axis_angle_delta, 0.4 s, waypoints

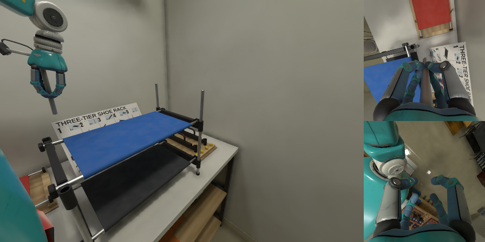R -82 -306 771, -1 -19 -98, -100 0 1, 40, tips 0 -27 123, 27 0 123, 0 27 123, -27 0 123. L 173 660 409, -25 6 -97, -51 84 19, 6, tips 0 11 122, 8 0 122, 0 -8 121, -11 0 122. Base. Head 43 23. Camera 143 63 499, 67 63 -39, 68 -73 0

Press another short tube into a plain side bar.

right position: 0.1 0.0 0.0; gripper: 4.0; index: 0.0 0.0 0.0; middle: 0.0 0.0 0.0; ring: 0.0 0.0 0.0
left position: -4.9 -3.3 -2.4; rotation: -0.05 -0.37 0.93 12.5; gripper: 0.0; thumb: -0.1 -2.6 -2.2; index: -2.8 0.4 -2.3; middle: -0.2 2.5 -1.9; ring: 3.4 0.4 -3.0
base: -0.1 0.0 0.0
head: -0.1 0.0
